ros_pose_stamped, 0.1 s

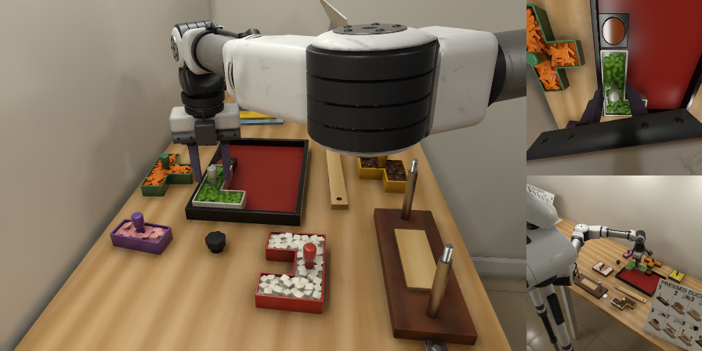R 786 17 52, 1 -1 -100, -90 -43 0, 40. Base. Camera 469 554 407, 33 -80 -51, -93 -36 -4
pose: {position: {x: 0.7861, y: 0.0173, z: 0.0518}, orientation: {x: 0.846, y: -0.533, z: 0.005, w: 0.002}}
gripper: {position: 0.0399}
base: {forward: 0.0000, left: 0.0000, turn_left: 0.000}

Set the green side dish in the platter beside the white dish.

pose: {position: {x: 0.7861, y: 0.0173, z: 0.0643}, orientation: {x: 0.846, y: -0.533, z: 0.005, w: 0.002}}
base: {forward: -0.0002, left: 0.0001, turn_left: 0.000}
